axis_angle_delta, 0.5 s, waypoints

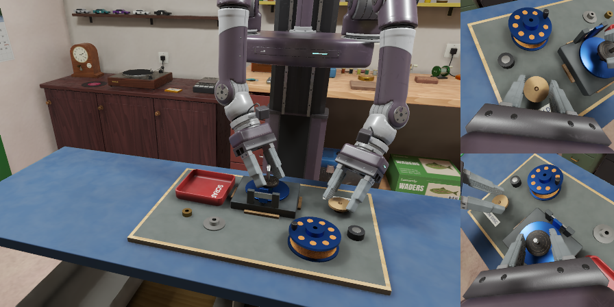R 501 -1 72, 37 52 -77, 81 -58 0, 49. L 501 160 40, 52 -37 -77, -57 -82 1, 49. Base. Camera 1166 93 441, -87 -25 -42, -28 96 1

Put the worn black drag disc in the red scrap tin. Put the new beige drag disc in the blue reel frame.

right position: 0.0 -0.1 4.6; rotation: 0.81 -0.54 -0.22 0.1; gripper: 4.1
left position: 0.0 -3.2 4.4; rotation: 0.00 -0.11 -0.99 4.2; gripper: 4.1
base: 0.0 0.0 0.0
